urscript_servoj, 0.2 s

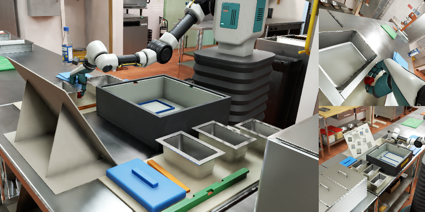R joints 42 11 50 -28 -85 78, 569 -443 937, 0 0 -100, 9 -100 0, 25, tips 15 27 124, 23 67 126, 6 67 126, -10 40 66, -22 39 60. Torso joints 440. Base. Camera 1400 684 1395, -73 -58 -35, -64 77 4
servoj([0.7355, 0.1971, 0.8793, -0.4871, -1.4826, 1.3641])
rq_move(188)
set_thumb([0.015, 0.027, 0.124])
set_index([0.023, 0.067, 0.126])
set_middle([0.006, 0.067, 0.126])
set_ring([-0.010, 0.040, 0.066])
set_little([-0.022, 0.039, 0.060])
set_torso([0.440])
set_base([0.000, 0.000, 0.0000])

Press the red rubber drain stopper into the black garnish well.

servoj([0.7351, 0.1971, 0.8803, -0.4869, -1.4827, 1.3641])
rq_move(210)
set_thumb([0.015, 0.031, 0.124])
set_index([0.023, 0.061, 0.126])
set_middle([0.006, 0.061, 0.126])
set_ring([-0.010, 0.040, 0.065])
set_little([-0.021, 0.039, 0.060])
set_base([0.000, 0.000, 0.0007])
